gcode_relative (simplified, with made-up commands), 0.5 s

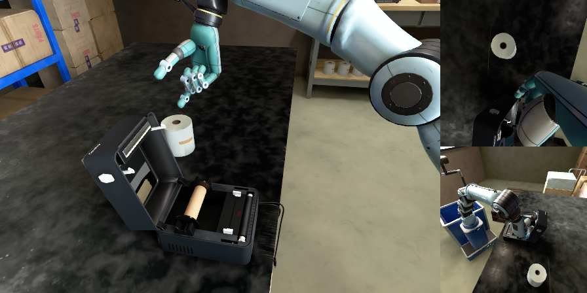R 1049 156 311, -1 87 -50, 13 -49 -86, 64, tips 18 1 148, 18 114 149, 7 52 87, -12 49 75, -26 47 67. Camera 523 492 585, 60 -54 -59, -70 -72 -4

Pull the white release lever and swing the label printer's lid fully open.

G91 G1 X-4.7 Y-11.9 Z8.9 A0.0 B0.0 C0.0 S65.3
M100 (index) -0.1 -1.0 0.0
M100 (ring) 0.1 -0.5 3.2
M100 (little) 0.2 0.0 2.6
